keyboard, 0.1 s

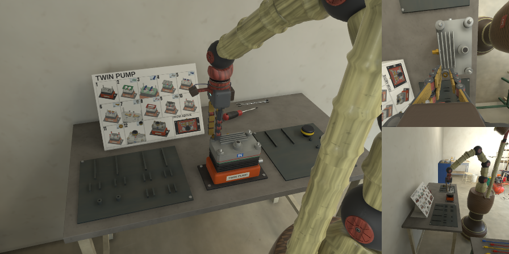R 88 609 813, 0 100 0, 20 0 -98, 22. Base. Camera 1582, 0 59 81, 100 0 0

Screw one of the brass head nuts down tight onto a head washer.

> a1 w1 q12
